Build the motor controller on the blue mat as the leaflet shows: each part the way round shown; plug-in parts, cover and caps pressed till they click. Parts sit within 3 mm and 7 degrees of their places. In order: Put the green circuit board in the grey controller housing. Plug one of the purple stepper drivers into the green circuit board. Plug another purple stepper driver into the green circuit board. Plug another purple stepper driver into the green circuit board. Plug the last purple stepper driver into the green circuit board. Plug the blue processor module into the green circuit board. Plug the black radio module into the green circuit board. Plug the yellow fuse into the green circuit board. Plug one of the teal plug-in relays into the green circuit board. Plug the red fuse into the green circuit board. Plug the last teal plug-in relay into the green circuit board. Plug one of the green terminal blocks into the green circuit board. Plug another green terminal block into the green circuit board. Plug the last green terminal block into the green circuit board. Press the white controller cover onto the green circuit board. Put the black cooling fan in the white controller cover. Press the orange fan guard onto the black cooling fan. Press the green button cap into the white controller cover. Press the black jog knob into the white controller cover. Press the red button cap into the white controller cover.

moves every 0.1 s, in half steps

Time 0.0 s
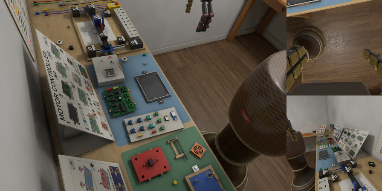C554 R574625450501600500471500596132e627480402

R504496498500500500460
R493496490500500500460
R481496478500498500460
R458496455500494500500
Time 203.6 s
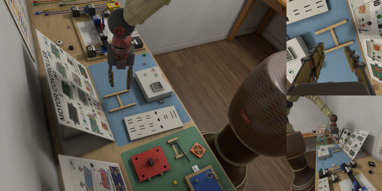C554 R497655380500600500400500490052e574514373

R502496499500500500500
B501495500
B503486500
B505476500
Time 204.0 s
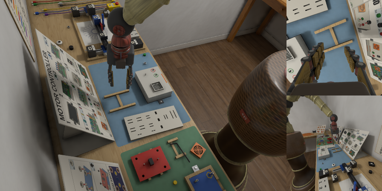C554 R496655381500600501400500490052e573514375

B506466500
B508457500
B510449500
B512442500
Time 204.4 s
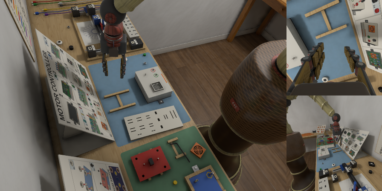C554 R488655397500600500400500491052e565514390

B513436501
B513432501
B513430500
B514429500
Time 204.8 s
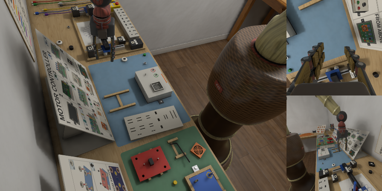C554 R475655421500600500400500490052e552514415

R504496500 B514430500
B513432500
B512436500
B512441501
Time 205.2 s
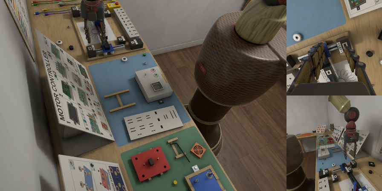C554 R461655447500600500400500490052e539514440

B510448501
B508456500
B507464500
B505474500
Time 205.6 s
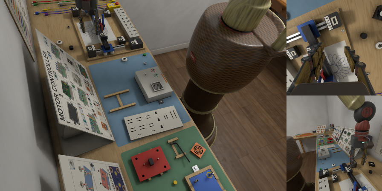C554 R453655463500600500400500490052e530514457

B503484500
hold
hold
hold
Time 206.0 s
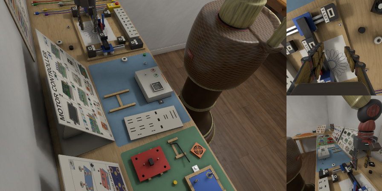C554 R451655467500600500400500490052e528514460

hold
hold
hold
hold
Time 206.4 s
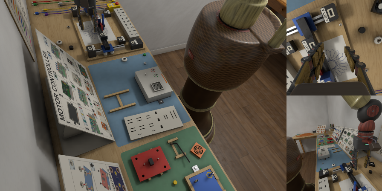C554 R451655467500600500400500490052e528514461

hold
hold
R490496487500502500500
R473496473500504500500
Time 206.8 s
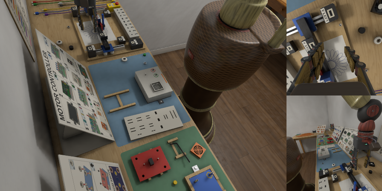C554 R450655466500600500400500491052e527515460

R448498453500510500500
R432500436500514500500
R424502427500518500500
R421504426501520502500
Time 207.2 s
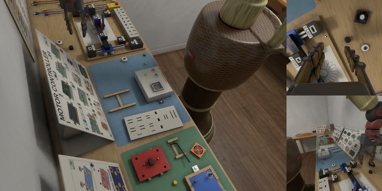C554 R436656455501600500400501500052e521524454

R423514429499522503500
R428524431499522503500
R439540442498520501500
R449550450499516503500
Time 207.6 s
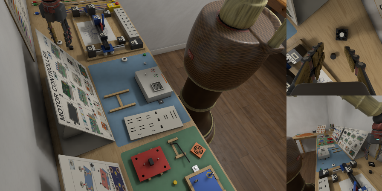C554 R421661441501600501401501515052e514543446

R466556469499512503500
R483552481499508503500
R498540495499506503500
R502526499
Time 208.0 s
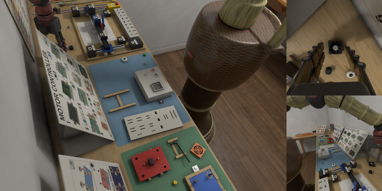C554 R415673436501600500402501522052e511559444

R503510501
hold
hold
hold
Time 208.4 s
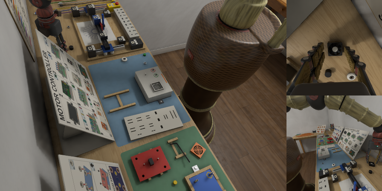C554 R415674436500600500403500522052e511560444

R503502503
R502508504
R503512503500502500500
R503512501500502500478
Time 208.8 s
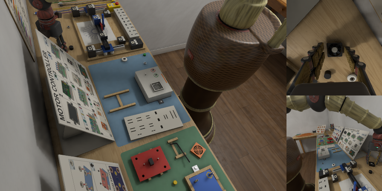C554 R415677437500600500403500523052e511563444

hold
R504502500
hold
R506496499
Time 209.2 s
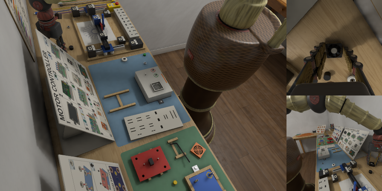C554 R415678437500600500403500523040e510564444

hold
hold
hold
hold
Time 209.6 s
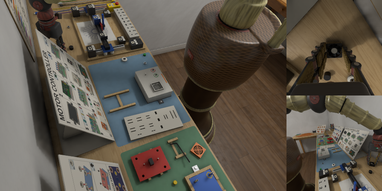C554 R415678437500600500403500523039e510564444

hold
hold
R507494501
hold
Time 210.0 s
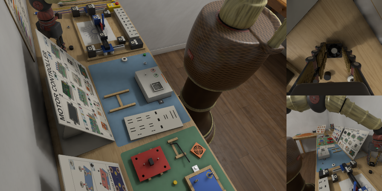C554 R415678437500600500403500523039e510564444

hold
hold
hold
R506482499
R508464499500498500500
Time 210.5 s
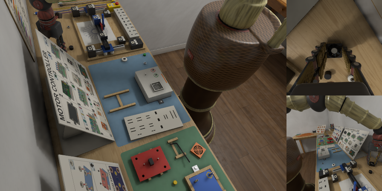C554 R415676437500600500403500523039e511562444

R513432501500494500500
R525414502500490500500
R549408507500486500500
R574424509500482500500
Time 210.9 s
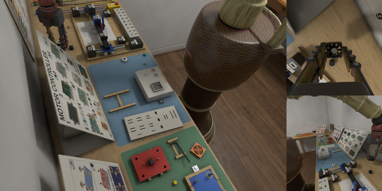C554 R422661438500600500401500515039e514544445

R594450511500482500500
R604474508501480497500
R608492498501480497500
R607498485501480497500
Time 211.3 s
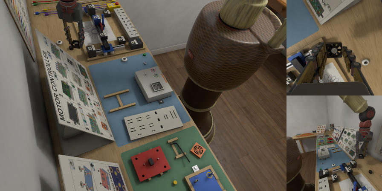C554 R443656438499600500400499501039e524522445

R604498467501480497500
R599496452501478497500
R592496435502480499500
R584496428500482500500
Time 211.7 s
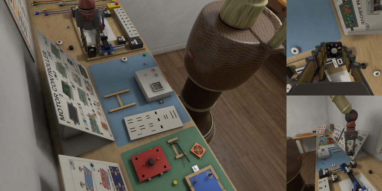C554 R462656428499600501401499486039e532510440

R574496425499484498500
R564496432499484498500
R554498443499488498500
R543496455497492499500
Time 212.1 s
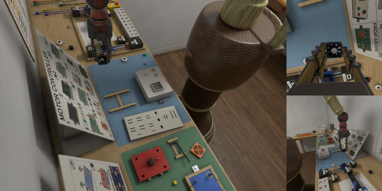C554 R474656414499600501403500477039e538505431

R532496468
R524496480499498498500
R512496492
R505498498
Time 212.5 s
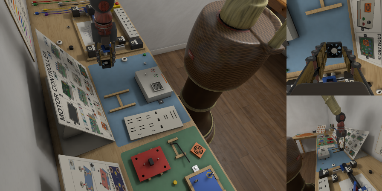C554 R478656410500600500403500475039e541504429

hold
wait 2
R502496504
R500496504
R498496505
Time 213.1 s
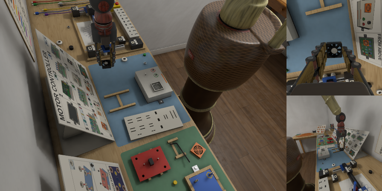C554 R478656410500600500403500475039e540504429

R498498505
hold
hold
hold
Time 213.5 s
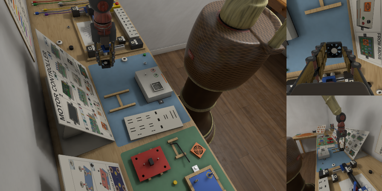C554 R478656411500600500403500475039e540504429

B498501500
B492506500
B483514499
B473523498
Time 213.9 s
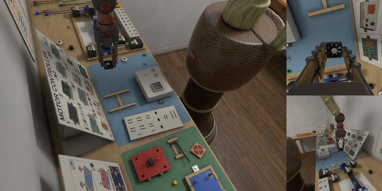C554 R482657409501600500403501476039e544504427

B465529498
B460533499
R504496498 B458535499
B458534498
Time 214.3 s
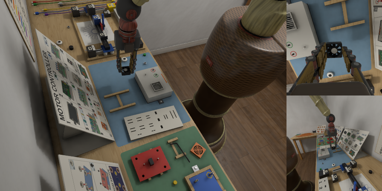C554 R503656401500600500403500476039e563504420

B462531498
B469525499
B479518500
B489510500
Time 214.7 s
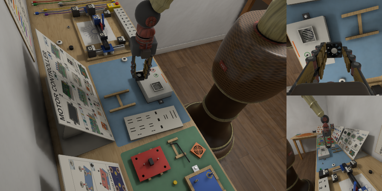C554 R517656395500600500403500476039e577505414

hold
hold
hold
hold
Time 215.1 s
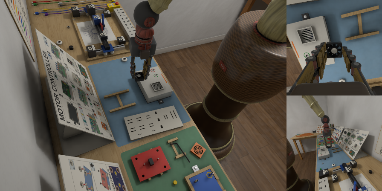C554 R516657396501600500403501476039e579505413

hold
hold
hold
hold
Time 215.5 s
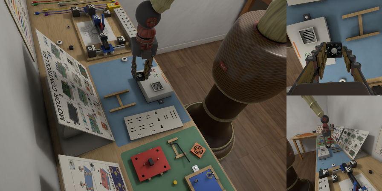C554 R517656395500600500403500476039e579504413

hold
hold
R518496501500498500500
R536496497500496500500
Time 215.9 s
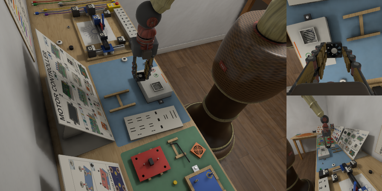C554 R518656395501600500403501475039e579504413

R560498492500488500500
R576498489500482500500
R585508490500480500500
R576514489498482501500
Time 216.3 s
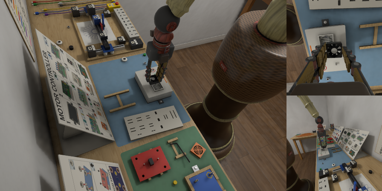C554 R534658392500600501407500464039e585499411

R550524495499488498500
R523524498499494498500
R508516503
hold
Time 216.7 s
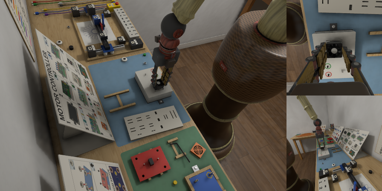C554 R538662392501600500408501460039e585501409

hold
hold
hold
hold
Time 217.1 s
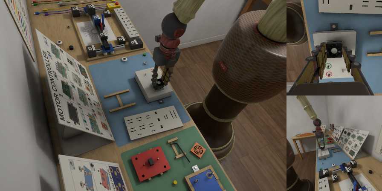C554 R539662392500600500408500460039e586501409

R498498501
hold
R500498500
hold
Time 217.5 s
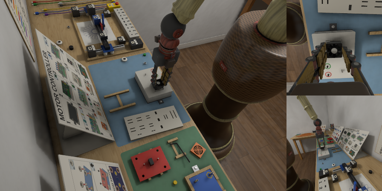C554 R538662391500600500408500460039e585501409

hold
hold
R501502506500498500500
R500506509
R501508506
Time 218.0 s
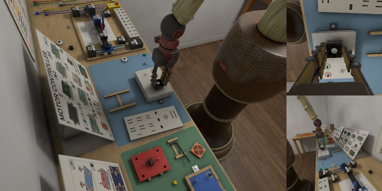C554 R538663392501600500409501459039e585502409

R500506504
R501506502
R501504502
R503504501
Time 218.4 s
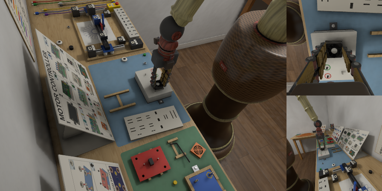C554 R538665392501600500409501459039e584503409

R501504502
R502506504
R502506504
R503504503
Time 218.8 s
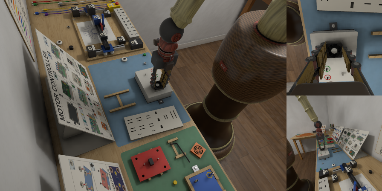C554 R538667392501600500409501459039e583504408

R503502501
hold
hold
R502500504500500500510
hold
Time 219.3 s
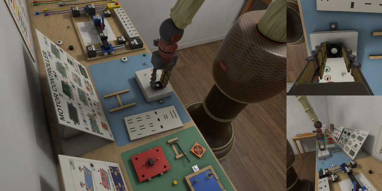C554 R538667392501600500409501459039e583505408

hold
hold
hold
hold
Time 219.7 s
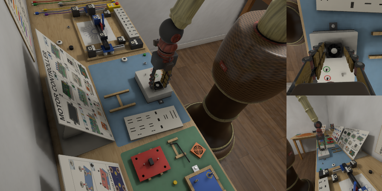C554 R538667392501600500409501459049e583505408

R503498503
hold
hold
hold
R505484496
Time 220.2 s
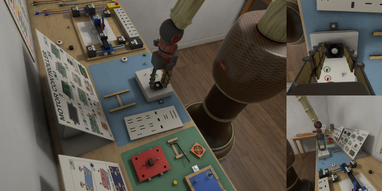C554 R538667392501600500409501459049e583505408

R512472483498498501511
R528472456498494501500
R545484429500490500500
R556494411502486499500
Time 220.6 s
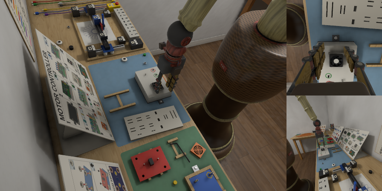C554 R544663381500600500411500455051e588501404

R556498406500482500500
R557498408498482501500
R556496411497480499500
R558496410497480499500
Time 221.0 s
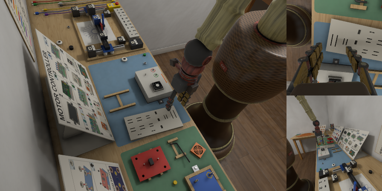C554 R556663362500600501418500443060e595501391

R557496408497480499500
R557496408499480498500
R557496408499480498500
R557500408497480499500
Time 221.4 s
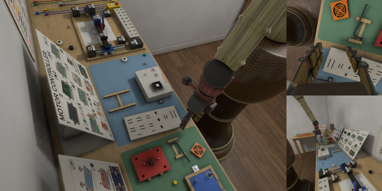C554 R567663343500600501427501432060e603502380

R555504409497482499500
R552510417498484501500
R546518426498486501500
R535530447497488499500
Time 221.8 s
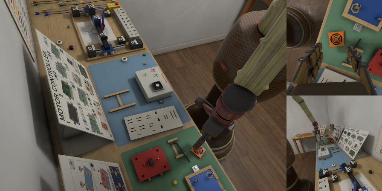C554 R577667326499600501435500424060e609506369

R521534464497492499500
R510532484
R505524496
R501512502
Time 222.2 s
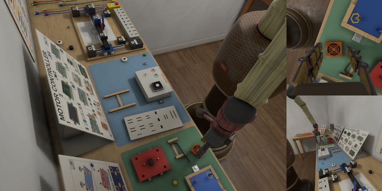C554 R579674322500600500437500423060e609512364

hold
hold
hold
R497506508500498500500
R494518511
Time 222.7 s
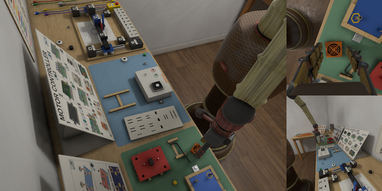C554 R579674322500600500437500422060e609513364

R494524511
R498522505500500500476
R502514504
R503506503
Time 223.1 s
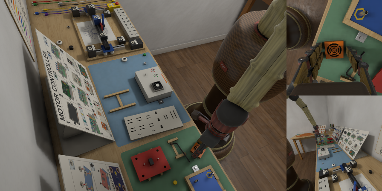C554 R578680324500600501437501422060e607517363

R503498501498500501500
hold
hold
hold
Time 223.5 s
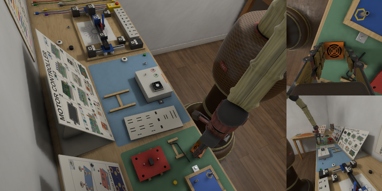C554 R578680323500600500437500422046e607517362

hold
hold
R499482503
R499464507500502500500
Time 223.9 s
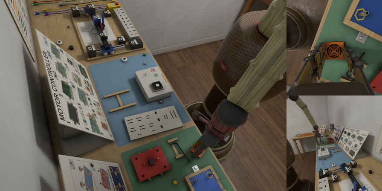C554 R578679323500600500437500422045e607517363

R490440522500506500500
R481428544500510500500
R462432566500514500500
R452448583502516499500
